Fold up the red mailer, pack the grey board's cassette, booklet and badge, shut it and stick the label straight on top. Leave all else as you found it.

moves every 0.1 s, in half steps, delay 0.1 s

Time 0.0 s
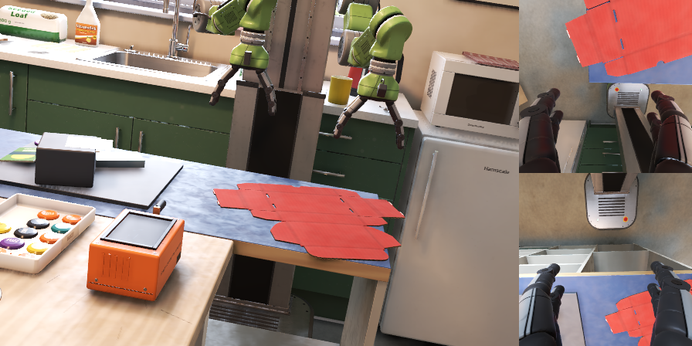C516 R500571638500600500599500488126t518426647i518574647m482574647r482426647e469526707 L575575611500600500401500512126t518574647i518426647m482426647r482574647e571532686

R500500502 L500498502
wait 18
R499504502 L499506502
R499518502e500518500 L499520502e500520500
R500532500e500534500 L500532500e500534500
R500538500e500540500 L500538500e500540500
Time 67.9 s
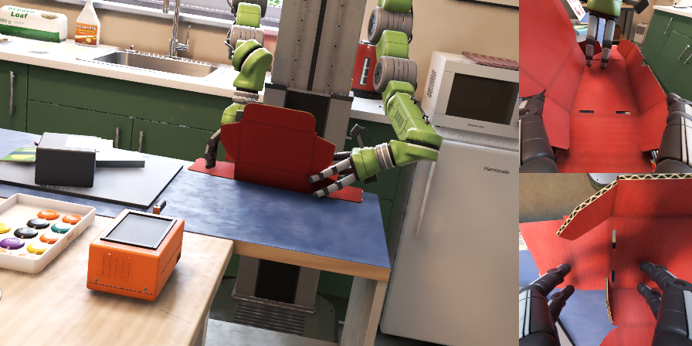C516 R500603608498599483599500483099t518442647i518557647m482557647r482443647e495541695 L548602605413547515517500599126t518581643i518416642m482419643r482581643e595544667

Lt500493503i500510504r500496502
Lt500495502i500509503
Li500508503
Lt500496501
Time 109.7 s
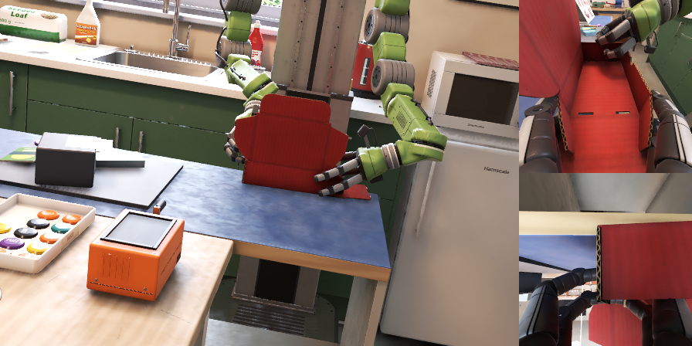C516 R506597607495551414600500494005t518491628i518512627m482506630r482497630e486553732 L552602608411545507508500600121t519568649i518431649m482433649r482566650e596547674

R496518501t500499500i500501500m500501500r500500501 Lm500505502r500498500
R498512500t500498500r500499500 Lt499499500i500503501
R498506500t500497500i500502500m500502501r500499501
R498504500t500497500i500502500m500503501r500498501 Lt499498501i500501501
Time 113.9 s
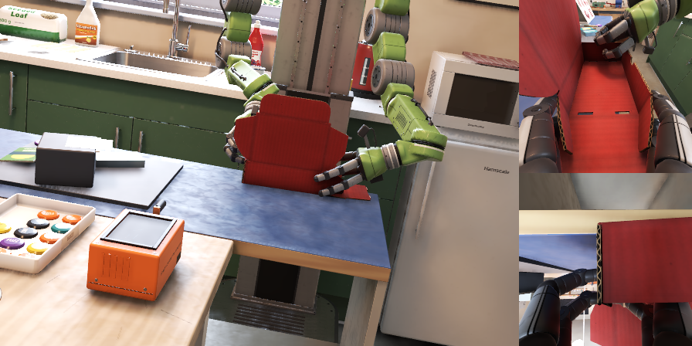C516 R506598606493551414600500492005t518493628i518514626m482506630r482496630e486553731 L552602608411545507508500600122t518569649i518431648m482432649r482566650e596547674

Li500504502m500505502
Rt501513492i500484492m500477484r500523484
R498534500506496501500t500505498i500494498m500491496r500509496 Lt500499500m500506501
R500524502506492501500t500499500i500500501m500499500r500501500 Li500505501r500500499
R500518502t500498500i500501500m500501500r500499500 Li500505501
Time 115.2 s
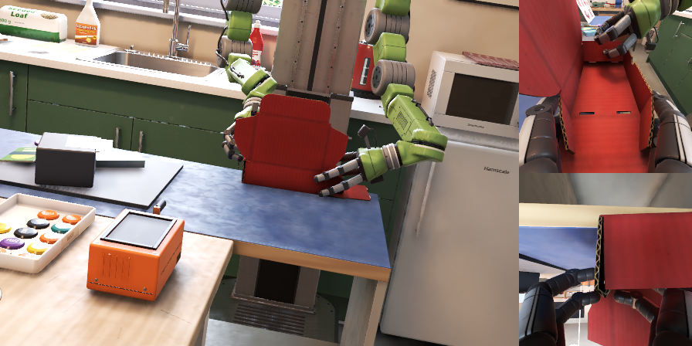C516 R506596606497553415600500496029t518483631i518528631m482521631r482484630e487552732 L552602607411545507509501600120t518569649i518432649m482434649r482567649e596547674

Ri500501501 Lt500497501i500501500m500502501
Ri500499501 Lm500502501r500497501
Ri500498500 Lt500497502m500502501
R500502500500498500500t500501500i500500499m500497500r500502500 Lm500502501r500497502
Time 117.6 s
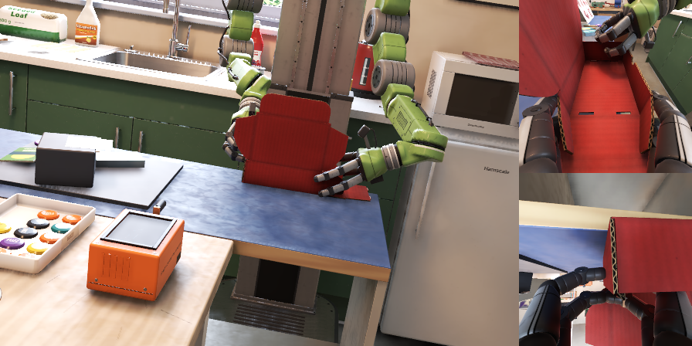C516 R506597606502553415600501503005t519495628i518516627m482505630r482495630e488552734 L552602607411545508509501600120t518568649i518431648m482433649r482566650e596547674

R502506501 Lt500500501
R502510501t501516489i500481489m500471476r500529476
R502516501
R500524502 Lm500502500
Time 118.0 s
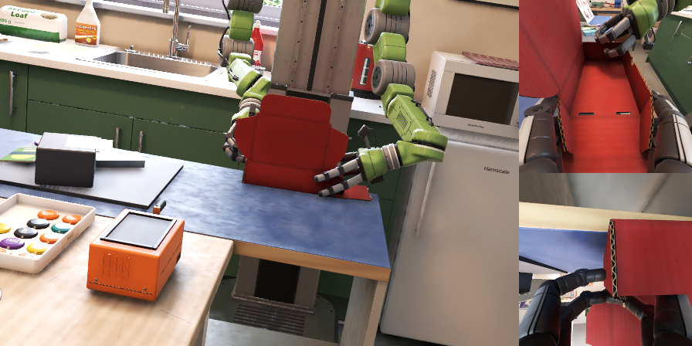C516 R506597606502553415600500503005t518495628i518516627m482505630r482495630e488552733 L552602607411545508509501600122t518569649i518431649m482432650r482566650e596547674

R500536502t500515489i500479487m500470475
R500548502 Lt501498500
R500550502
R499550502
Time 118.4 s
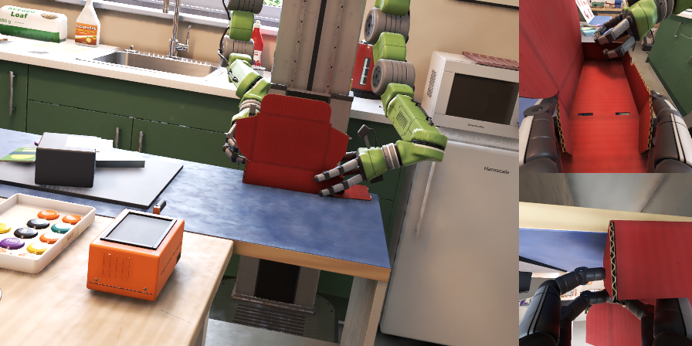C516 R506597606503551414600500503005t519494627i518515627m482505630r482495630e489552733 L552602608411545508509500600122t518568649i518429648m482431649r482565650e596547674

Li500504502m500504501
Li500505502
Lt500501500r500499501
Li500506502
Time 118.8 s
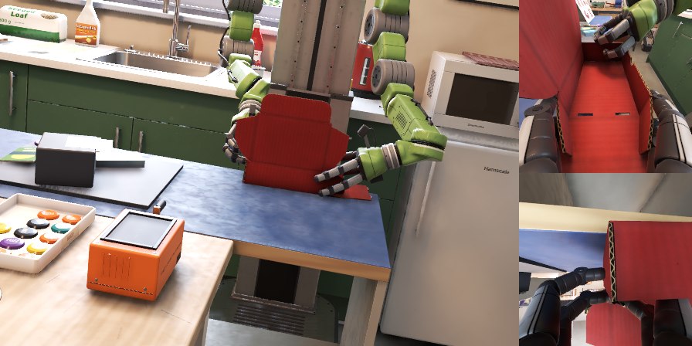C516 R506597606503551414600500503005t519494627i518515627m482505630r482495630e489552733 L552602608411545507508500600122t519568649i518429648m482432649r482565650e596547674

R499548502t500512493i500484492m500476483r500523483 Lm500504502
R499538502506508501500t500504498i500494498m500491495r500509495 Lt499500500i500506502
R499526502504514501500t500499500i500500501m500499500r500501500 Lr500498500
R498518500504512501500t500499500i500501500m500501500r500499500 Li500506501m500504501
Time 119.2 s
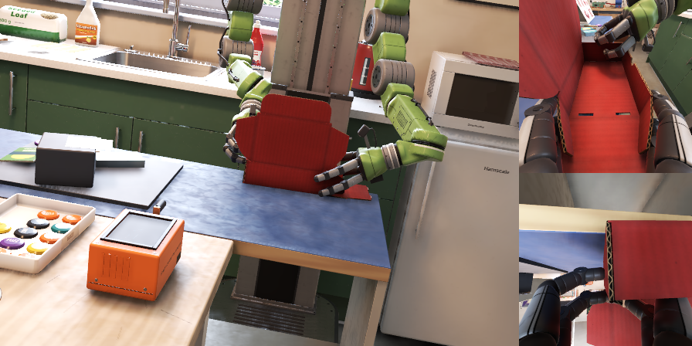C516 R506597606499552414600500499005t519493628i518514627m482505630r482495630e488553732 L552602608411545507508500600122t518569649i518431649m482433650r482567650e596547674

R498512500t500498499i500503500m500502500r500499500 Li500505501
R496508501t500498500i500503500m500503501r500499501
R499504502t500494501i500506501m500508502r500495500 Lr500496501
R499502502t500492503i500509503m500515502r500491500 Lt500498501i500502501m500502500
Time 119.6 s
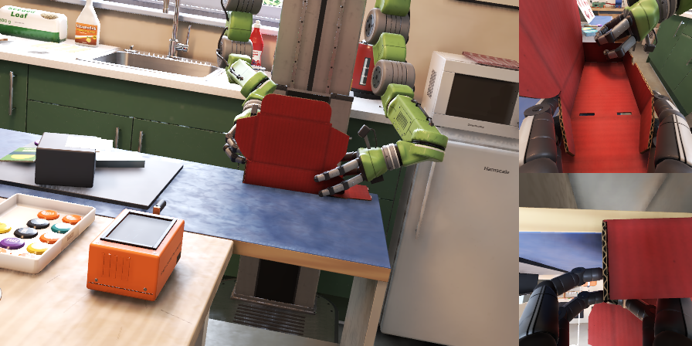C516 R506597606497553415600500496013t519490628i518519627m482506629r482492631e487553732 L552602607411545507508501600120t518570648i518433649m482434650r482567649e596547674

R499500502i500510503m500516501
Ri500508503m500515501r500494500 Lt500497501i500501501m500501500r500495501
R500500500i500505502m500505501
Rm500498501
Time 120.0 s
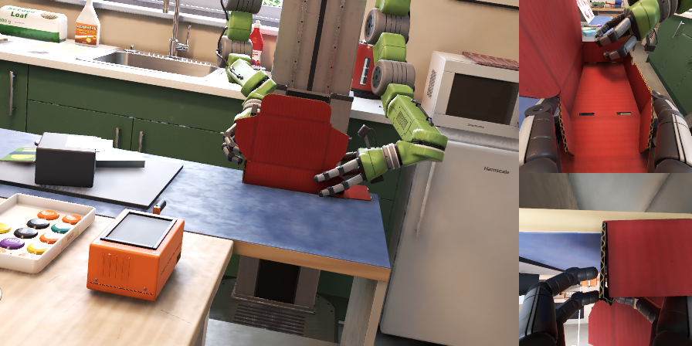C516 R506597606497553415600500496030t519483630i518529631m482522631r482484631e487552732 L552602607411545508509501600121t518569649i518432649m482433649r482566649e596547674

Ri500501501m500495500 Li500502500
Ri500499501
Ri500498500
Ri500497500 Lm500501501
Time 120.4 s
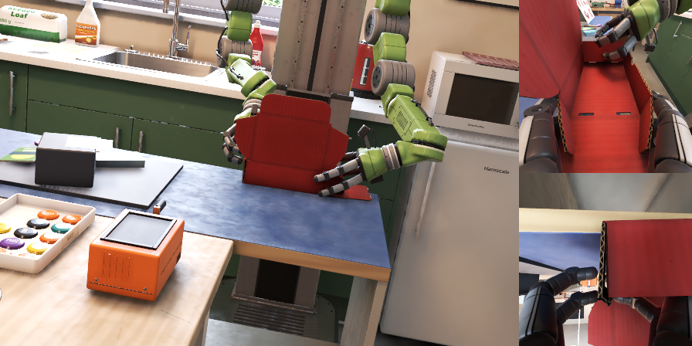C516 R506597606497553415600500496032t519483630i518531632m482518631r482483631e487552732 L552602607411545508509501600120t518568649i518432648m482433649r482566649e596547674

R498502500i500496499
Ri500496499 Lt501499500i500501501r500496502
Ri500495499
hold
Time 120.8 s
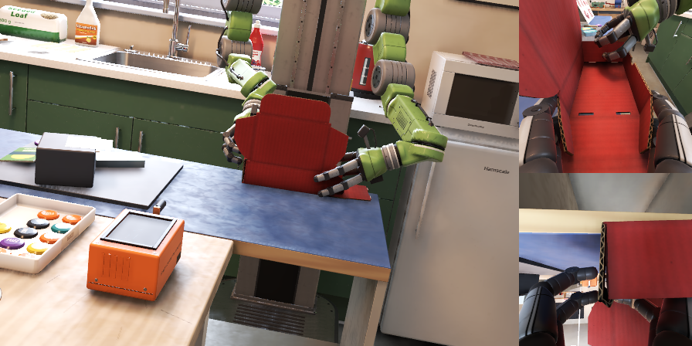C516 R506598606497553415600500496030t519483630i518529632m482517631r482483631e487552732 L552602607411545508509501600121t519568649i518431649m482432649r482566650e596547674

Ri500495498
hold
Ri500496498
Lt499500500r500496501
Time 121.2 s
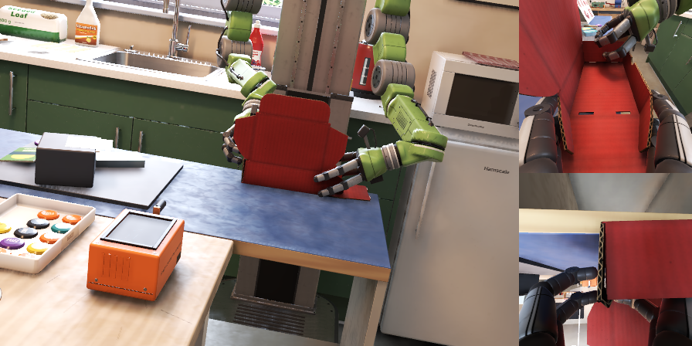C516 R506598606497553415600500496028t519483630i518527631m482517631r482483631e487552732 L552602607411545508509501600121t519568649i518431649m482432649r482566650e596547674

Rt500503501i500499500m500495500r500505500
R499498502499502502500t500503500
Ri500499500m500495500r500505500
R500498502500500500500t500503500i500499500m500495500r500505500 Lm500502500
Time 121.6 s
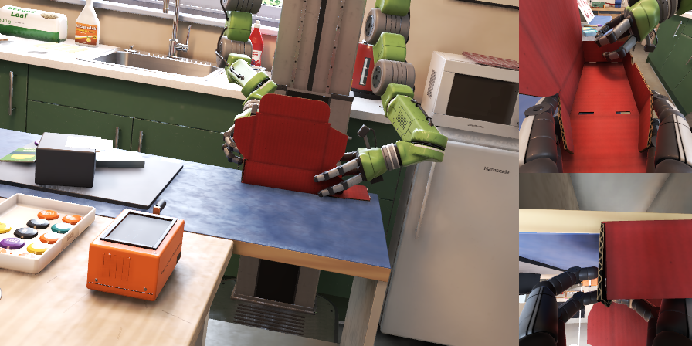C516 R506597606496553415600501495025t519486630i518527631m482513631r482487631e487552732 L552602607411545508509501600121t518568649i518431649m482432649r482566650e596547674

Rm500495500r500505500 Lr500496501
Rm500495500r500505500 Lr500496500
Rt500503500m500495500r500505500
Rm500495500r500505500
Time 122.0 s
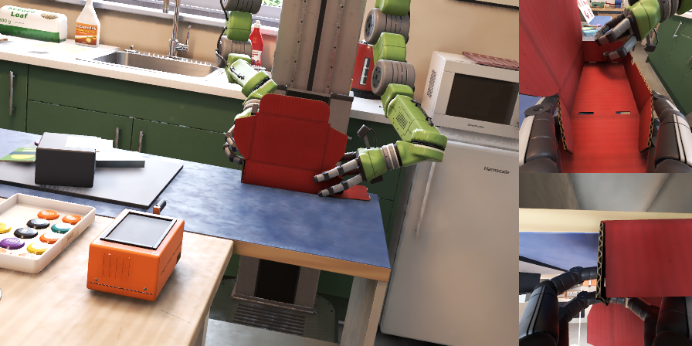C516 R506597606496553415600500495023t519488631i518527631m482508631r482492631e487552732 L552602607411545508509501600122t518569649i518431649m482432649r482565650e596547674

Rt500499499m500499499r500501499
R500502500t500505495i500487494m500488492r500512492 Lt500499501
Rt500512490i500476487m500478482r500521482 Li500503501r500497501
Rt500517487i500470481m500473476r500527476
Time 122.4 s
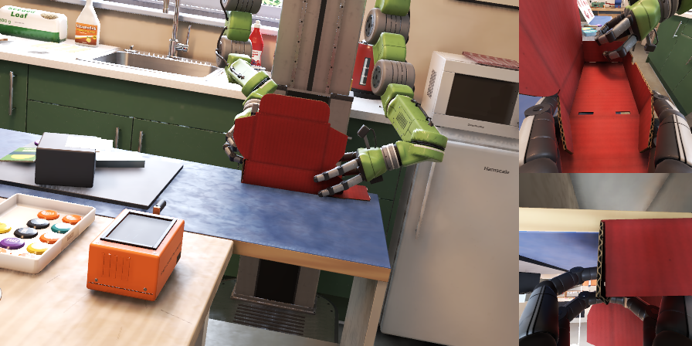C516 R506597606496553415600500496013t519490629i518519628m482507630r482496629e487552732 L552602607411545508509501600122t518569649i518431649m482432649r482565649e596547674

Rt500516489i500479488m500474479r500524480
Rt499516490i500486495m500473479r500525480
R500502502
Rt499516489i500484494m500472479r500526479
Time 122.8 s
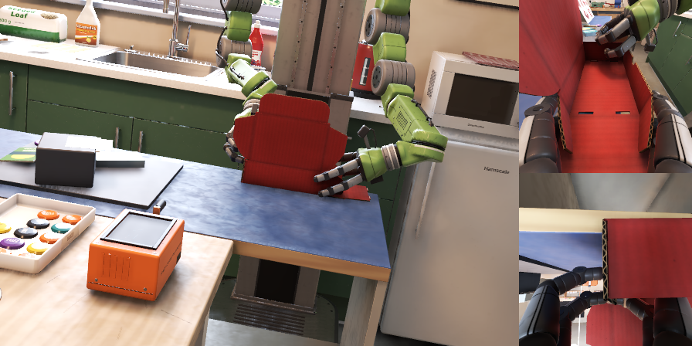C516 R506597606496553415600501496005t518493629i518514626m482506629r482496629e487552732 L552602607411545508509501600122t518569649i518431649m482432649r482565649e596547674

Rt500517487i500483492m500471478r500527478
Lt501498500m500503501r500498501
Rt501518486i500482491m500471477r500528477
hold
Lt500498501m500503502
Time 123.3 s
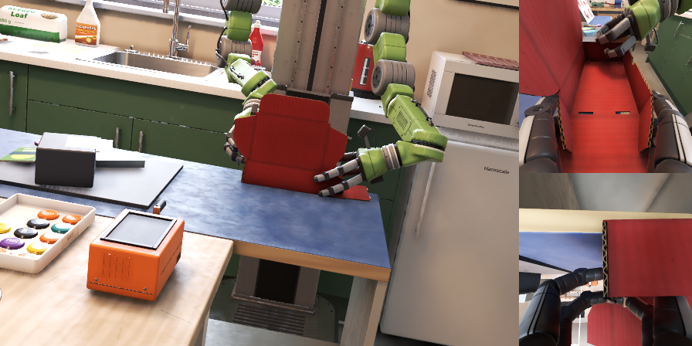C516 R506597607496553415600500496004t519494629i518514627m482506630r482496630e487552733 L552602607411545508509501600121t519568649i518431649m482432649r482566650e596547674

hold
hold
Lr500498501
R502506500
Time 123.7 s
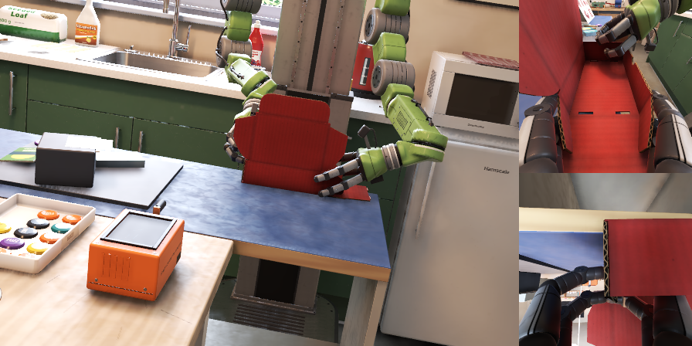C516 R506597606496553415600501496004t519494630i518514627m482506631r482496630e487552733 L552602607411545507509501600122t518569649i518431649m482432650r482566650e596547674

hold
R502510500t499518485m500471476
R502516500 Lm500504500
R502528500 Li500504500
R502544500t500516487i500479487
R500552500
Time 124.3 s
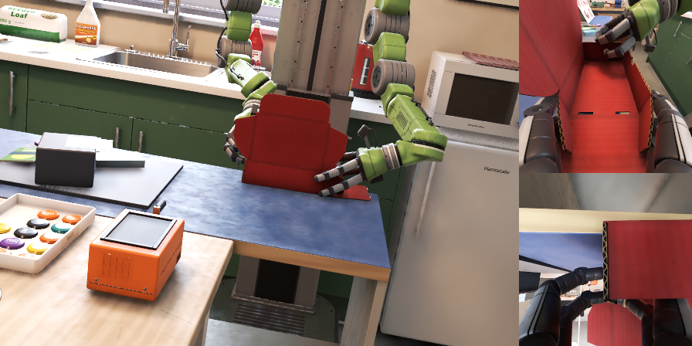C516 R506597606496551414600501496005t519493629i518514627m482506630r482496630e487553732 L552602608411545508509501600121t518568649i518431648m482432649r482565650e596547674

Lt500499500i500503501
R498552500 Lr500499500
Li500504502
Lt499500500m500506502
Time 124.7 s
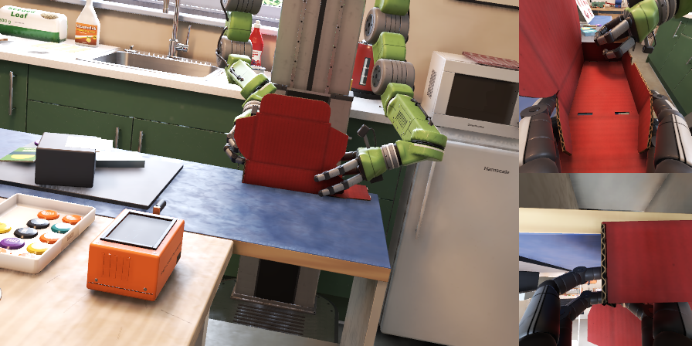C516 R506597606497550414600500497005t519492629i518513626m482506630r482496630e487553732 L552602608411545507508500600122t518568649i518431648m482432648r482565650e596547674

Li500504502
Lr500499500
R498544500t500509495i500489495m500483490r500516490 Lm500506502r500499500
R499530502t500501500i500499500m500499500r500501500 Lr500499500
R500520502t500499500i500501500m500501500r500500501 Lt501500500i500504502m500506502r500500501
R500512502t500498499i500502500r500499500 Lt501499500r500499500
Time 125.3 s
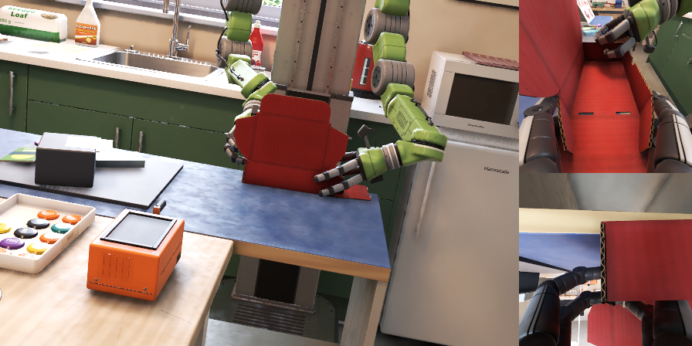C516 R506597606497552415600500496006t519491629i518513626m482505630r482494630e487553732 L552602608411545507508501600121t518569649i518432649m482434649r482567649e596547674

R500506502t500498500i500503501m500503501r500499501 L502502500502498500500r500498501
R500502502t500497500i500502500m500504501r500498501 L506502501502494500500
R500498502t500492501i500508502m500513501r500492500 L513502501502492500500t500498501m500502501r500497501
R500494502t499493501i500510503m500515501r500491500 L517502502i500501500r500496501
